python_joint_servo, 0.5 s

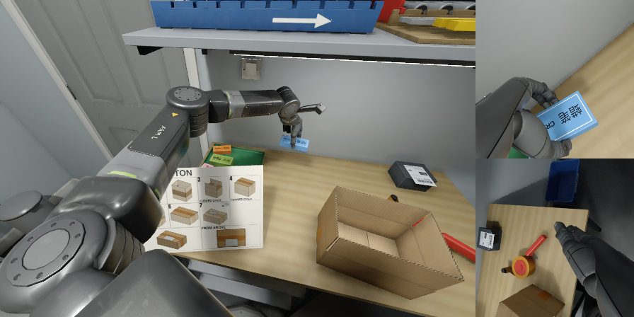R joints 30 60 14 75 79 -93 79, 481 -529 323, 42 82 -38, 42 -55 -72, 30, tips 55 104 74, 27 144 97, 4 153 102, -18 145 97, -40 122 85. L joints 93 32 -102 62 80 -52 51, 669 212 219, -4 -20 -98, -98 -19 8, 50, tips 15 -14 124, 23 -80 125, 6 -80 125, -10 -42 56, -22 -42 51. Torso joints 383. Base. Head 37 42. Camera 60 48 661, 59 44 -67, 60 -80 0
right.servo_j([0.517, 1.055, 0.245, 1.315, 1.376, -1.615, 1.374])
right.gripper.move(0.030)
right.move_thumb(0.055, 0.104, 0.074)
right.move_index(0.027, 0.144, 0.097)
right.move_middle(0.004, 0.153, 0.102)
right.move_ring(-0.018, 0.145, 0.097)
right.move_little(-0.040, 0.122, 0.085)
left.servo_j([1.626, 0.550, -1.780, 1.079, 1.399, -0.908, 0.897])
left.gripper.move(0.050)
left.move_thumb(0.015, -0.014, 0.124)
left.move_index(0.023, -0.080, 0.125)
left.move_middle(0.006, -0.080, 0.125)
left.move_ring(-0.010, -0.042, 0.056)
left.move_little(-0.022, -0.042, 0.051)
torso.move(0.383)
base.move(0.000, 0.000, 0.000)
head.move(0.640, 0.739)

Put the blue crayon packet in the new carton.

right.servo_j([0.519, 1.055, 0.244, 1.317, 1.376, -1.617, 1.377])
right.gripper.move(0.029)
right.move_thumb(0.056, 0.104, 0.074)
right.move_ring(-0.017, 0.144, 0.098)
right.move_little(-0.040, 0.122, 0.086)
left.servo_j([1.669, 0.416, -1.690, 1.082, 1.577, -0.967, 0.554])
left.gripper.move(0.035)
left.move_thumb(0.016, -0.032, 0.121)
left.move_index(0.023, -0.070, 0.124)
left.move_middle(0.006, -0.071, 0.124)
left.move_ring(-0.010, -0.042, 0.057)
left.move_little(-0.021, -0.041, 0.052)
head.move(0.638, 0.739)
